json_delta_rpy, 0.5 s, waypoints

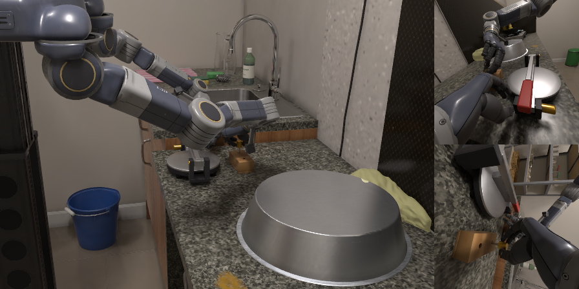R 517 240 80, 34 63 -70, -88 47 0, 17, tips 15 31 125, 24 61 126, 6 64 125, -10 40 66, -22 39 59. L 413 328 44, -25 -47 -85, -56 78 -27, 24, tips 13 -28 123, 24 -67 126, 6 -67 125, -10 -39 65, -22 -40 58. Base. Camera 215 -1151 617, 15 92 -36, 99 -16 1

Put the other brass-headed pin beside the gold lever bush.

{"right": {"position": {"x": 0.0, "y": 0.5, "z": -1.5}, "rotation": {"roll": 0.0, "pitch": 0.1, "yaw": -0.2}, "grip": 0.00, "thumb": {"thumb_x": 0.6, "thumb_y": 15.4, "thumb_z": -4.0}, "index": {"index_x": -1.2, "index_y": -9.7, "index_z": -2.0}, "middle": {"middle_x": 0.0, "middle_y": -7.4, "middle_z": -2.0}, "ring": {"ring_x": 0.0, "ring_y": 0.0, "ring_z": -2.0}, "little": {"little_x": 0.6, "little_y": 0.5, "little_z": -1.5}}, "left": {"position": {"x": -1.1, "y": -0.1, "z": 0.0}, "rotation": {"roll": 0.0, "pitch": 0.1, "yaw": 0.0}, "grip": 0.31, "thumb": {"thumb_x": 3.8, "thumb_y": 5.4, "thumb_z": 2.3}, "index": {"index_x": -0.1, "index_y": -0.3, "index_z": 0.0}, "middle": {"middle_x": 1.0, "middle_y": -0.8, "middle_z": 0.0}, "ring": {"ring_x": 0.0, "ring_y": -0.5, "ring_z": 0.8}, "little": {"little_x": 1.0, "little_y": 0.9, "little_z": 1.1}}}
